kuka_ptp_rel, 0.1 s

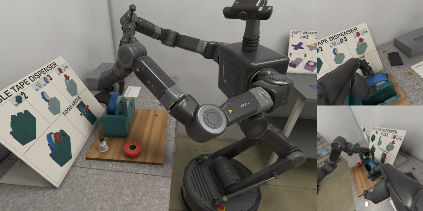R joints 106 39 -71 72 -49 79 -152, 529 -100 248, -56 59 -58, 80 56 -20, 35, tips 15 22 125, 24 72 126, 6 72 125, -10 40 66, -21 39 60. L joints 91 25 -52 78 69 -81 37, 633 74 154, -8 -33 -94, -97 24 0, 32, tips 15 -22 124, 24 -68 126, 6 -70 126, -10 -43 56, -22 -42 51. Torso joints 200. Base. Camera 551 761 513, -12 -84 -53, -99 14 1

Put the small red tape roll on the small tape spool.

L: PTP_REL {A1 -0.41, A2 2.77, A3 1.28, A4 1.93, A5 1.36, A6 -0.92, A7 -1.57}
L: GRIP(61.6)
L: SET_thumb({thumb_x 0.0, thumb_y 5.8, thumb_z 0.0})
L: SET_index({index_x 0.0, index_y -5.5, index_z 0.0})
L: SET_middle({middle_x 0.0, middle_y -5.3, middle_z 0.0})
L: SET_ring({ring_x 0.0, ring_y 1.3, ring_z 3.7})
L: SET_little({little_x 1.2, little_y 1.4, little_z 2.3})
